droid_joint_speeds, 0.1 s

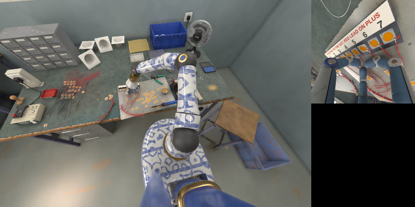R joints 22 67 60 95 -53 40 -152, 551 237 771, 5 37 -93, -91 -36 -19, 12, tips 0 -15 133, 11 7 130, -13 7 132. Torso joints 474. Base. Camera 4 137 1481, 48 -11 -87, -22 -98 0

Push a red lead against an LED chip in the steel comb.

[0.00, 0.00, 0.00, 0.00, 0.00, 0.00, 0.00, 0.88, 0.000, 0.000, 0.000, 0.000, 0.000, 0.000, 0.000, 0.000, 0.000, 0.000, 0.000, 0.000, 0.00]
